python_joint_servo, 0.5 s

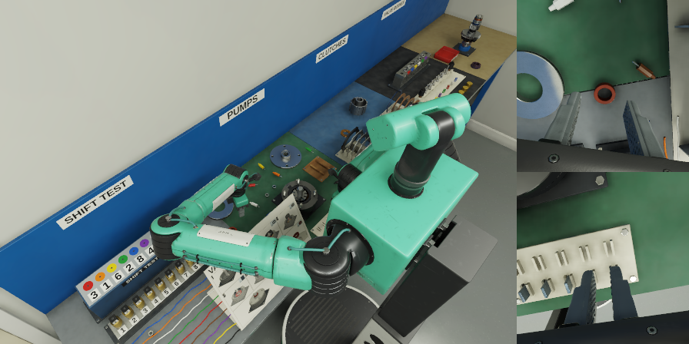R joints 48 55 -99 134 -139 78 87, 293 -212 68, 1 0 -100, -1 -100 0, 16. L joints 83 33 -109 101 -101 69 -39, 546 133 140, 0 0 -100, -94 34 0, 45. Torso joints 836. Base. Camera -68 572 1273, 47 -42 -77, -69 -73 -2
right.servo_j([0.836, 0.968, -1.726, 2.334, -2.428, 1.354, 1.510])
right.gripper.move(0.016)
left.servo_j([1.448, 0.577, -1.905, 1.767, -1.768, 1.201, -0.673])
left.gripper.move(0.045)
torso.move(0.836)
base.move(0.000, 0.000, 0.000)

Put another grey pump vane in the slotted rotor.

right.servo_j([0.762, 0.989, -1.768, 2.292, -2.522, 1.279, 1.467])
